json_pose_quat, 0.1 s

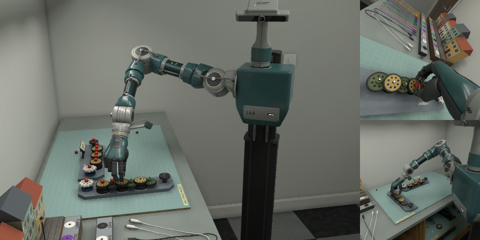R 412 -425 75, 0 0 -100, 98 19 0, 21, tips 15 28 125, 24 64 126, 6 65 125, -10 41 64, -22 39 58. Base. Camera 1489 213 702, -89 -34 -32, -35 94 -1
{"arm": {"position": [0.412, -0.425, 0.075], "rotation": [0.000, 0.637, 0.771, 0.000], "gripper": 0.021, "thumb": [0.015, 0.028, 0.125], "index": [0.024, 0.064, 0.126], "middle": [0.006, 0.065, 0.125], "ring": [-0.010, 0.041, 0.064], "little": [-0.022, 0.039, 0.058]}, "base": [0.000, 0.000, 0.000]}

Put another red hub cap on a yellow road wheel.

{"arm": {"position": [0.421, -0.433, 0.094], "rotation": [0.000, 0.646, 0.764, 0.000], "gripper": 0.022, "index": [0.024, 0.065, 0.126], "middle": [0.006, 0.066, 0.125], "ring": [-0.010, 0.041, 0.065], "little": [-0.021, 0.040, 0.058]}}
